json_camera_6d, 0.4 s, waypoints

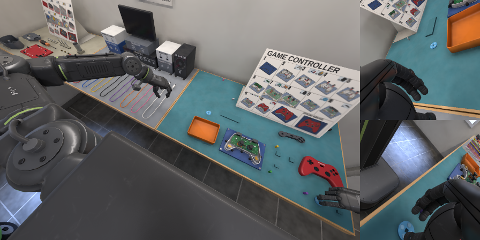R 539 302 436, 0 52 86, -96 -25 15, 25, tips 13 21 105, 20 58 106, 5 58 106, -8 34 56, -18 33 50. L -83 -120 590, 0 52 86, -98 17 -10, 25, tips 12 -20 105, 20 -58 105, 5 -58 105, -8 -34 55, -18 -33 50. Base. Head 29 59. Camera 565, 0 -52 -85
{"right": {"position": [0.539, 0.302, 0.436], "rotation": [-0.289, 0.820, -0.493, -0.957, -0.247, 0.150], "gripper": 0.025, "thumb": [0.013, 0.021, 0.105], "index": [0.020, 0.058, 0.106], "middle": [0.005, 0.058, 0.106], "ring": [-0.008, 0.034, 0.056], "little": [-0.018, 0.033, 0.050]}, "left": {"position": [-0.083, -0.120, 0.590], "rotation": [0.195, 0.840, -0.507, -0.981, 0.167, -0.099], "gripper": 0.025, "thumb": [0.012, -0.020, 0.105], "index": [0.020, -0.058, 0.105], "middle": [0.005, -0.058, 0.105], "ring": [-0.008, -0.034, 0.055], "little": [-0.018, -0.033, 0.050]}, "base": [0.000, 0.000, 0.000], "head": [0.502, 1.024]}

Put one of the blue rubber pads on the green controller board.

{"right": {"position": [0.539, 0.303, 0.437], "rotation": [-0.287, 0.820, -0.496, -0.958, -0.243, 0.154], "gripper": 0.025, "thumb": [0.013, 0.021, 0.105], "index": [0.020, 0.059, 0.106], "middle": [0.005, 0.058, 0.106], "ring": [-0.008, 0.033, 0.056], "little": [-0.018, 0.033, 0.049]}, "left": {"position": [-0.084, -0.120, 0.590], "rotation": [0.195, 0.840, -0.507, -0.981, 0.168, -0.099], "gripper": 0.025, "thumb": [0.012, -0.019, 0.105], "index": [0.020, -0.058, 0.105], "middle": [0.005, -0.058, 0.105], "ring": [-0.008, -0.034, 0.055], "little": [-0.018, -0.033, 0.049]}, "base": [0.000, 0.000, 0.000], "head": [0.502, 1.023]}
